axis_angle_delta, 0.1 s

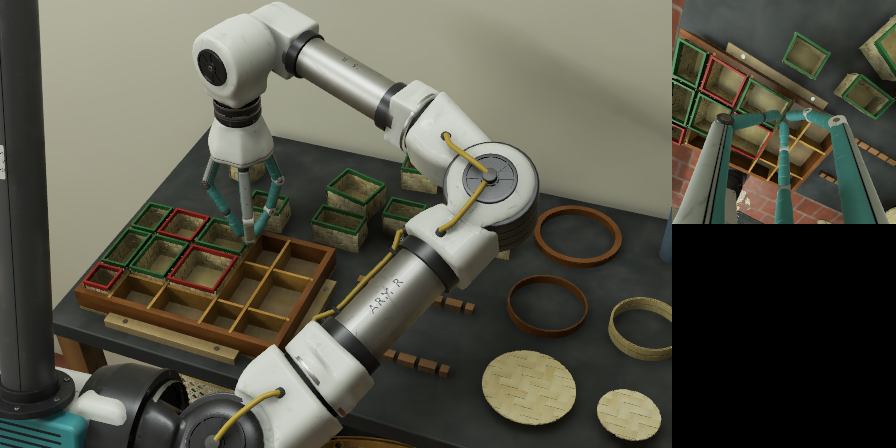R 520 -69 62, 0 4 -100, -9 -99 -4, 9, tips 0 -13 199, 8 5 199, -8 5 199. Base. Camera -355 -498 920, 71 24 -66, 29 -96 -4

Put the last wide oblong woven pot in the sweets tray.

position: 2.5 -1.2 1.6; rotation: -0.18 0.03 -0.98 2.5; gripper: 1.4; thumb: 0.0 -0.1 0.0; index: 0.3 0.1 0.0; middle: -0.2 0.1 0.0
base: 0.0 0.0 0.0
